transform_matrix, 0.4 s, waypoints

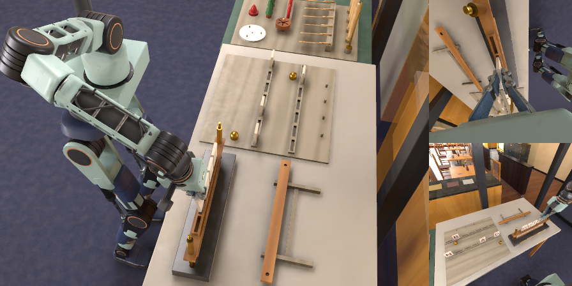R 390 -337 183, 13 31 -94, -99 -1 -14, 7. Base. Camera 565 -934 1145, -14 62 -77, 98 22 0
matrix: 0.048 -0.991 0.126 0.390 -0.951 -0.007 0.309 -0.337 -0.305 -0.135 -0.943 0.183; gripper: 0.007
base: 0.000 0.000 0.000

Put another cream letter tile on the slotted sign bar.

matrix: 0.049 -0.991 0.128 0.391 -0.953 -0.008 0.304 -0.337 -0.300 -0.137 -0.944 0.179; gripper: 0.000
